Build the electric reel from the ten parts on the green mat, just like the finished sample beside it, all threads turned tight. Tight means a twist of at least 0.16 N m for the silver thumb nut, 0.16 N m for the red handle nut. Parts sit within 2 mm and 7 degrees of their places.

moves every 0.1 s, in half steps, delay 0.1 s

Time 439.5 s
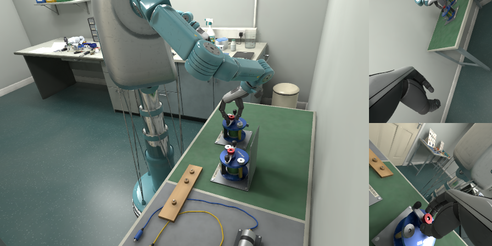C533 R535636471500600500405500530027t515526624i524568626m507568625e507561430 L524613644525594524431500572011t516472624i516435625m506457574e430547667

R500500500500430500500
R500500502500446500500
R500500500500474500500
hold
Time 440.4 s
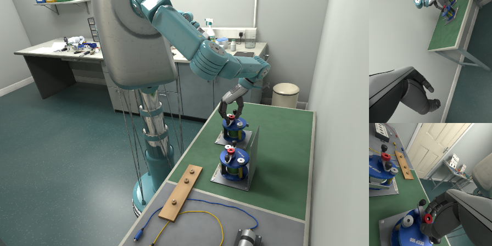C533 R535636470500600501401500490025t515526624i524566626m507566625e511563434 L524613644525594524431500572011t516472624i516435625m506457574e430547667

R500500498t500504500i500494500m500495500
R502500500500508500500t500504500i500494500m500499500
R502500500500516500500t500499500i500494500
R502500500500526500500t500506498i499496498m500495498
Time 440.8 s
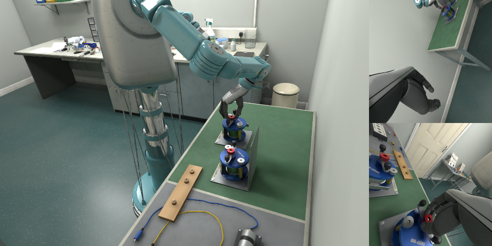C533 R535636470500600501400500493018t515530624i524560626m507564626e510562434 L524613644525594524431500572011t516472624i516435625m506457574e430547667

R502500500500536500500t502522492i498489495m499487494
R504500500500538500500t504535484i497483492m498480491
R504498502500538500500t505538481i496481491m498478489
R502498504500538500500t505536482i496483492
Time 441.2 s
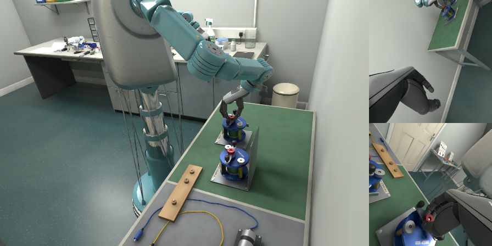C533 R535636469500600500402500518011t516534623i524556624m504564626e509562432 L524613644525594524431500572011t516472624i516435625m506457574e430547667

R503498510502536498500t501530485i498488495m503475487
R509498511502524496500t498522488i499487494m506481490
Ri497483493m504482491
Rt496520489m501480490
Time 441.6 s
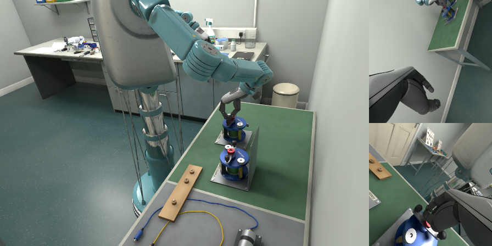C533 R533636470499600500407499537000t525550618i527554624m505559624e506561429 L524613644525594524431500572011t516472624i516435625m506457574e430547667

Ri492482492
R514496504t497519490
R514488504t495509496i495487495m502486493
R516480504t492489504i503498498m502499498
